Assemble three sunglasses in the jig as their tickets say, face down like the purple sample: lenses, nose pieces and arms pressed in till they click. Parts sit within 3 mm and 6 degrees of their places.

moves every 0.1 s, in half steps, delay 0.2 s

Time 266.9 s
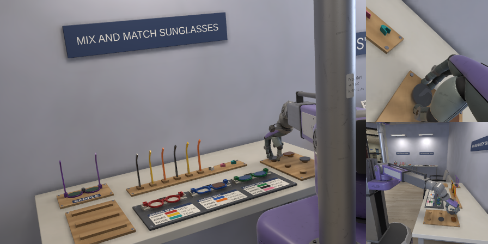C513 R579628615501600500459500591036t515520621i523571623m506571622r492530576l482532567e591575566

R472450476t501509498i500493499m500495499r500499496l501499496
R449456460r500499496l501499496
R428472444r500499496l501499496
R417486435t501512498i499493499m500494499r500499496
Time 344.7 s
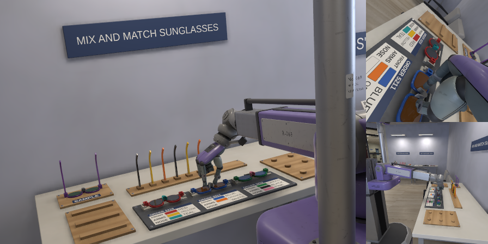C513 R510625556497600500406498466007t514529622i515567623m507534579r492530571l482531563e544573545

R509476507m500501503r500501503
R523486518502500496500m500501503r500501503
R526496520r500501503l500501502
R515498511m500501502l500501502
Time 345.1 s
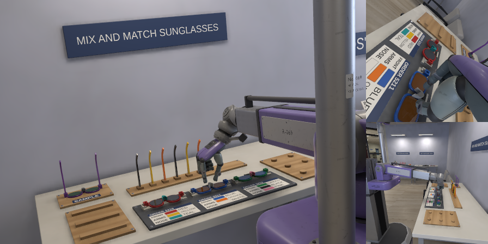C513 R512622558498600501406499466008t514529622i515567623m507536585r492531576l482531568e545570546

Ri500499500l500501502
Rl500501502
hold
R502500498
R502504498
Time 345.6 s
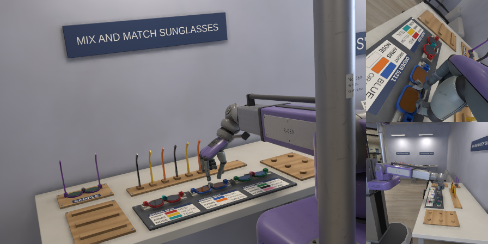C513 R514622559499600501406500466008t514529622i515566623m507537587r492532578l482532570e546569547

R502510498
R500512498
R500514498500500498500
R502520500i500501500
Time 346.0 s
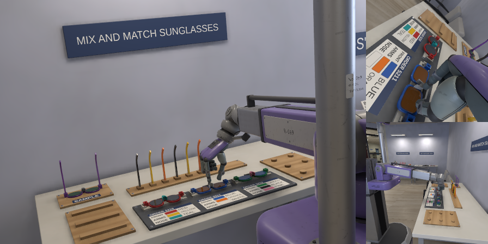C513 R514623559499600501406499466008t514529622i515565622m507537587r492532578l482532570e546571547

R502520500
R502520500500500498500
R502520500i500501500
hold
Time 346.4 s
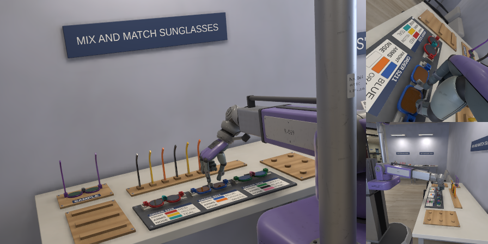C513 R514624559498600500406498467007t514529622i515565622m507537587r492532578l482532570e546571548

Ri500502500
R504522500
R504524500
R502526500i500501500
Ri500499500
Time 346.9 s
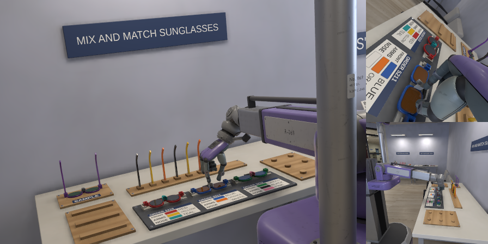C513 R514624559497600500406498467008t514529622i515566622m507537587r492532578l482532570e546571548

Ri500497500
Ri501496500
Ri501495499
R504524500i501495499
R504498504i501494499
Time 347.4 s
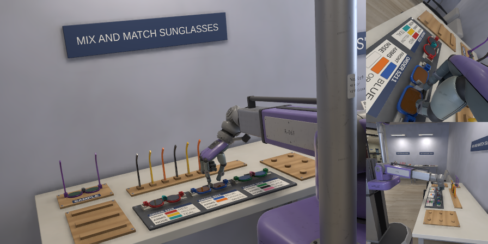C513 R513624559497600500406497467007t514529622i516564622m507537587r492532578l482532570e546572548

R503464512502498494500i501493499
R493432534506496498500i501496499
R485418557508496501500i499506501
R480426577508496503500i499508502
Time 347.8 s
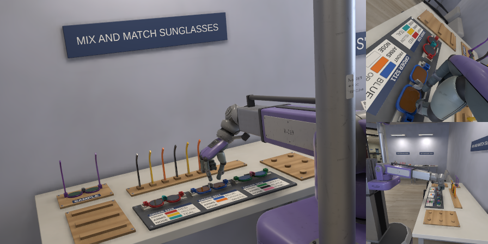C513 R513619561499600501406499466004t514529622i517557621m507537587r492532578l482532570e545565550

R479438587508496503500i499507501
R479442591510496503500
R477442590510496505500
R477444586508496505500
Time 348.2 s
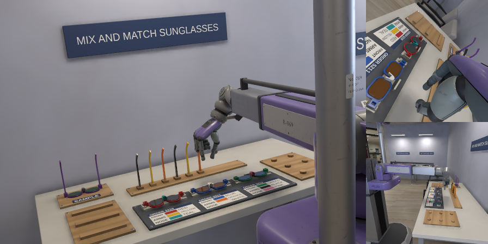C513 R509605577497600507407500463007t514529622i516565623m507537587r492532578l482532570e541553566

R480452579508496503500
R485468567508496503500
R488484551
R494496530
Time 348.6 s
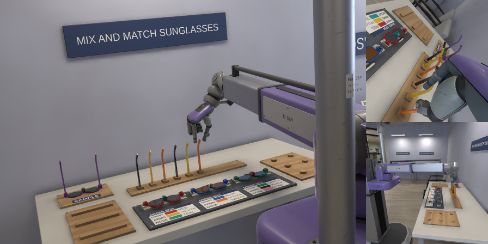C513 R504594595495599512408500460008t514529622i515566623m507537587r492532578l482532570e537545581

hold
hold
hold
R502520498502498502500t501501500i500499500
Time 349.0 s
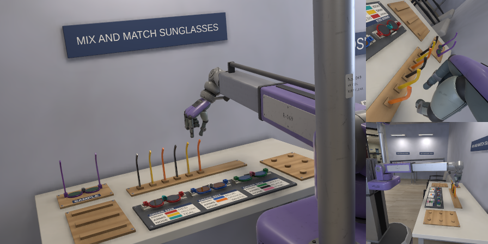C513 R503593601494599513409500459008t514529622i515566623m507537587r492532578l482532570e536545585

R502542498t501502500
R502550498502498502500t501505499i501494499m500499499r500499499l501500499
R502544498t500501500i500499500m499500500r500499500l501500500
R502536498
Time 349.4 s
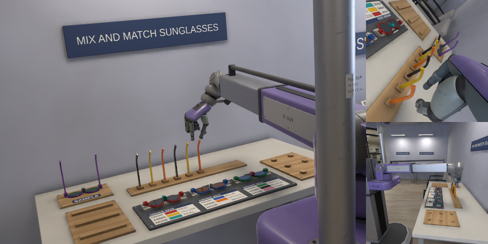C513 R503600601493599514409499458004t515531622i516564622m507537587r492532578l482532570e537551585

R502528498t500503499i500497500m500500499r500500499
R502514498t499500500i500499500m501500500r499500500
Rt500501500i500498500
Rt500500501i500501500m500500501
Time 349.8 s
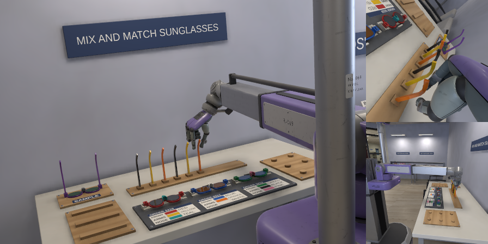C513 R503607601493599514409499458002t515533621i516562622m506536586r492531578l482532570e537556584

hold
Ri500498500
Rt500504500i501495499r500500499
Rt500505500
Rt500505500i501496499
Rt500505500
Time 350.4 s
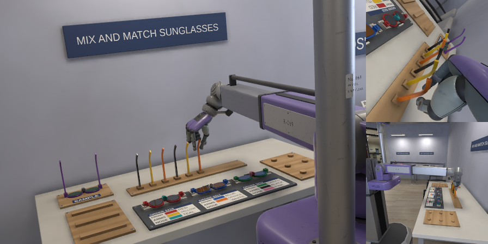C513 R503607601493599514409499458000t515535622i516559622m506536587r491531578l482532570e537556584

Rt500505500i500499500
Rt500501500i499504501
Rt501510495i501493498m500499498r500500498l500500499
Rt503523489i504479492m500498496r501499496l501499497
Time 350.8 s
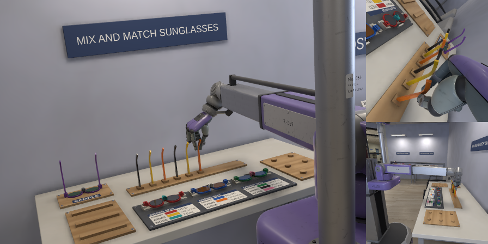C513 R503607601493599514409499458000t515539623i517558621m506537587r491531578l482532570e537556584

Rt504529484i505472487m500498496l502499496
Rm500498496r500499496l502500496
Rm500498496r500499496l502500496
Rm500498496r500499496l501499496
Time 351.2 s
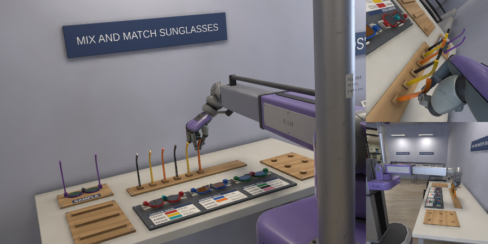C513 R503607601493599514409499458000t516541621i517555621m506536585r492530575l483531566e537556584

Rm500498496r500499496l501499496
Rm500498496r500499496l501499496
R502496498m501499496r500499496
R502478496m501499496r500499496l500500498
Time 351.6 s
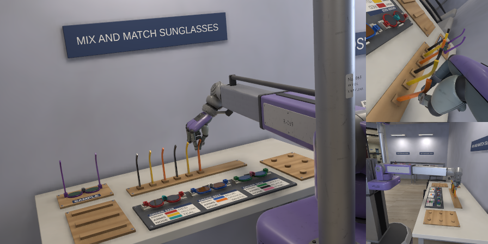C513 R503607601493599514409499458000t516541621i517555621m506535582r492529570l484530560e537556584

R507460489m500499496r500499496
R519454467
R532458446m500499496r500500497l500501499
R544472427m501499496
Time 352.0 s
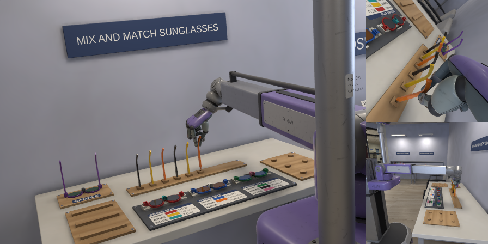C513 R505600597493599514409499458000t515542621i517555621m506534578r492528566l483530558e538551582

R549484414
R552490408m500499496r500501498
R553492410498500500500
R551496416m500499496r500501498
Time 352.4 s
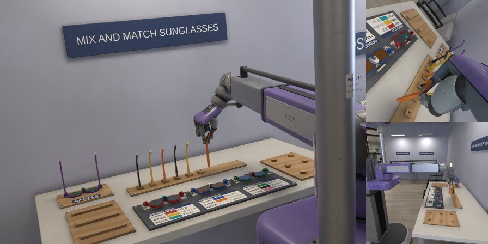C513 R514597581493599515409499458000t515542621i517555621m507534574r492528565l483531557e547548565

R546502423
R533516442
R523526464
R511520483
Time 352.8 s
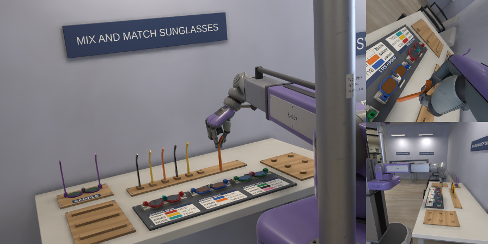C513 R523598566493599514409499459000t514542621i517555621m507533571r492529564l483531556e555549549

hold
Rt507527485m500500499
hold
R502498498500502500500
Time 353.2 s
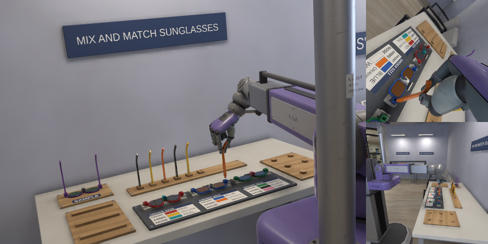C513 R524600564493599514409499458000t514542621i517555621m507533571r492529564l483531556e556551547

R502498496498512502500
R502498496498522502500
R500498496498528502500
R500496496498528500500
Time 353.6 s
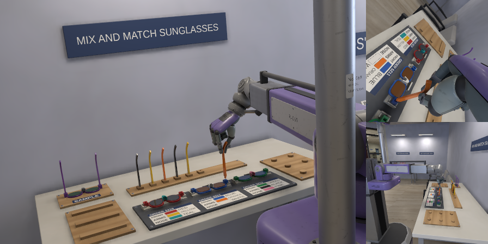C513 R524600563493599513406498466000t515542621i517555621m507533570r492529564l483531556e557551545

R500496498500518500500
R502498498
hold
hold
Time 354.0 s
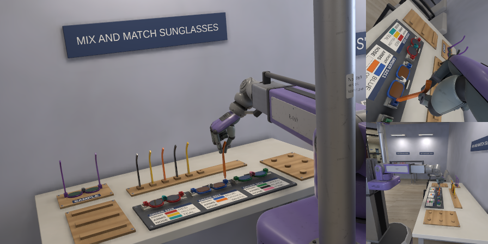C513 R524600563495599513402498479000t515542621i517555621m507533570r492529564l483531556e558551541

R502500502
R504502504
R504504502
R502506500
R500508498
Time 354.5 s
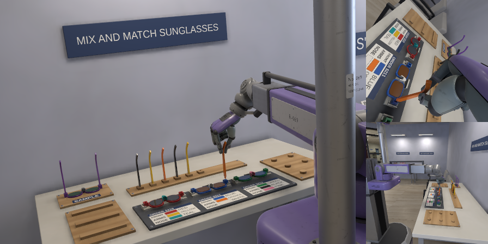C513 R524601564495599513402498478000t515542621i517555621m507533570r492529564l483531556e558552542

R500508498
hold
R502500500
hold
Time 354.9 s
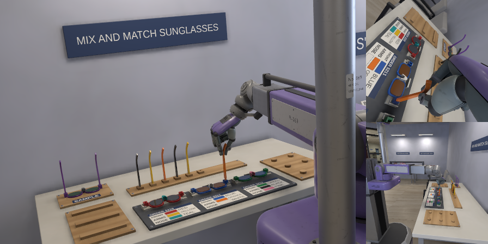C513 R524603564495599513402498478000t515542621i517555621m507533570r492529564l483531556e558553542

hold
R502502498
R502506498
R500512498t507528485
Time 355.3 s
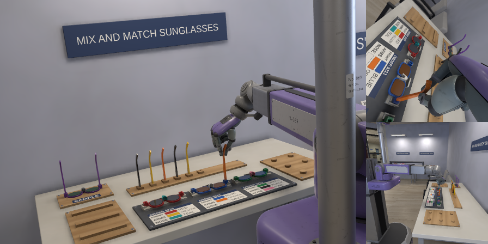C513 R524603564495599513402498478000t515542621i517555621m507533570r492529564l483531556e558554542

R500516498
R502516500
hold
hold
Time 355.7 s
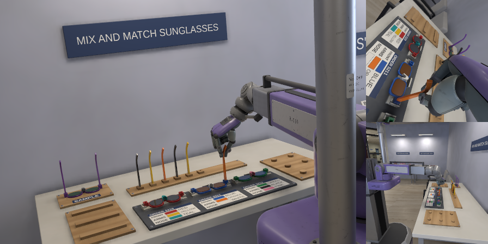C513 R524604564494599514402498478000t515542621i517555621m507533570r492529564l483531556e558555542

hold
R502510500t504514494i502486495
R502506500t500499500i500499500r500500499
R502504502i500501500r500500501
R502500502t500499500r499500500
R500496500r500500499
R500492500t501499500i500501500r500500499
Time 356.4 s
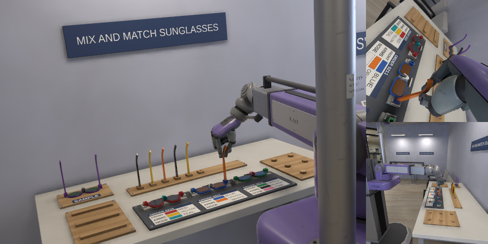C513 R524604564495599513402498478000t514540621i517558621m507533570r493529565l483531557e558555542

R495490510t500495500i499504501m500500501r500500501
R488486523t500489500i498510501m500501508r500500503l500500502
R475476536500496500500m500502509r499501509l500500509
R462468547500492500500i499504500m500502509l500500506
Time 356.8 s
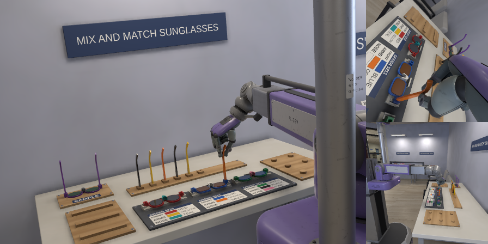C513 R523603565495599513402498478000t515537621i517561622m507533571r493529565l483531557e557553544

R445466558500488500500m499502508r499501506l499501509
R433470565500486500500t501500501i500499500r500501503
R424472566502486498500m500501505r500501503l500502506
R424476566502486498500r500501503l500501502
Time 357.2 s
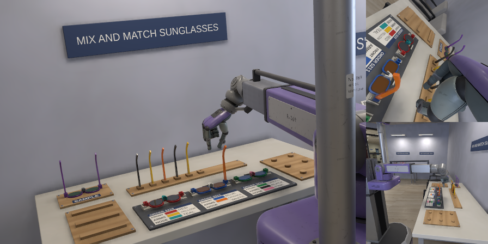C513 R514597576494599513404498472007t514529621i515566622m506535583r492530575l482531566e546548559

R429478561502486500500m500501502l500501502
R435484555502488502500
R448494544502492502500
R463506531500496500500
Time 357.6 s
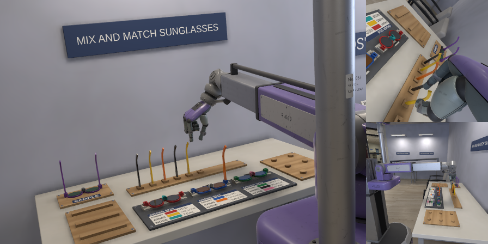C513 R497592591494599513408500461007t515529622i515566623m506536587r492531578l482532570e532544575

R481506517500498500500
hold
hold
hold
